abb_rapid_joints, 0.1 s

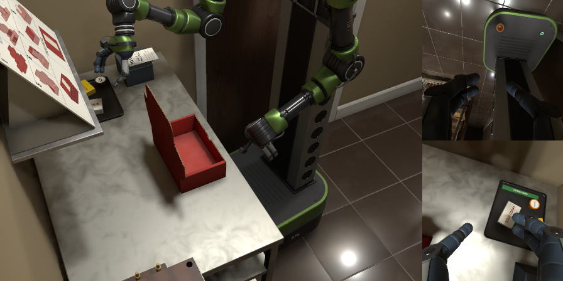R joints 1 11 114 39 -102 78, 603 -164 1043, 56 -2 -83, 21 -96 16, 64, tips 0 -41 145, 12 40 147, -12 40 147. L joints -1 -26 96 39 -91 94, 173 152 719, -41 2 -91, 2 -100 -3, 43, tips 0 31 146, 12 -29 146, -12 -30 147. Torso joints 691. Base. Camera 951 1010 2013, -36 -57 -74, -84 54 0
T_ROB_R: MoveAbsJ [1.1,11.3,114.1,38.7,-101.6,78.1], vmax, fine, tool0;
T_ROB_R: g_MoveTo 64.0;
T_ROB_R: Set_thumb [0.0,-41.3,145.4];
T_ROB_R: Set_index [11.5,39.7,146.5];
T_ROB_R: Set_middle [-11.5,39.9,146.7];
T_ROB_L: MoveAbsJ [-0.6,-25.6,95.5,39.2,-91.3,94.3], vmax, fine, tool0;
T_ROB_L: g_MoveTo 43.0;
T_ROB_L: Set_thumb [0.0,30.8,145.6];
T_ROB_L: Set_index [11.5,-29.1,146.2];
T_ROB_L: Set_middle [-11.5,-29.6,146.5];
Set_torso [691.5];
Set_base [0.0,0.0,0.0];

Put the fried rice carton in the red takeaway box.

T_ROB_R: MoveAbsJ [-0.7,7.4,114.9,29.3,-98.2,59.4], vmax, fine, tool0;
T_ROB_R: g_MoveTo 71.9;
T_ROB_R: Set_thumb [0.0,-45.1,145.3];
T_ROB_R: Set_index [11.5,43.2,146.3];
T_ROB_R: Set_middle [-11.5,43.2,146.5];
T_ROB_L: g_MoveTo 43.4;
T_ROB_L: Set_thumb [0.0,30.3,145.1];
T_ROB_L: Set_index [11.5,-29.7,145.7];
T_ROB_L: Set_middle [-11.5,-30.0,146.0];
